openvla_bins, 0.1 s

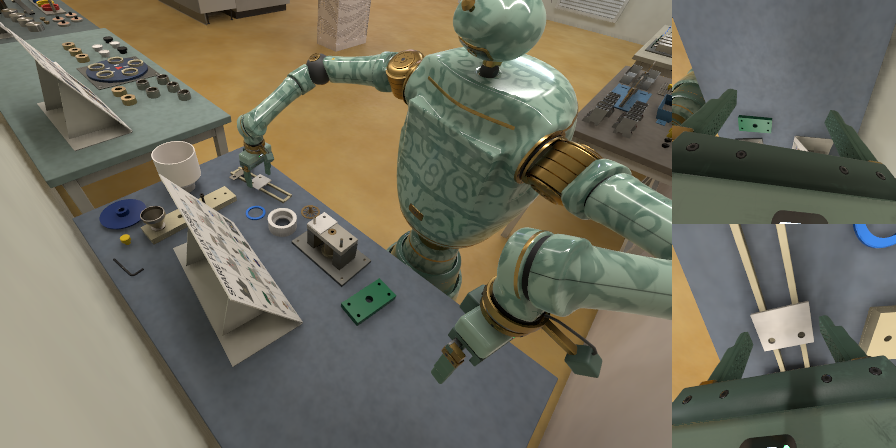R -279 -168 1175, -7 69 73, -56 58 -60, 83. L 197 190 479, -7 69 72, -86 33 -39, 110. Base. Camera 792, 7 -68 -73

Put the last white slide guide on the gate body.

128 130 130 128 128 128 193 128 128 128 128 128 128 255 128 128 128
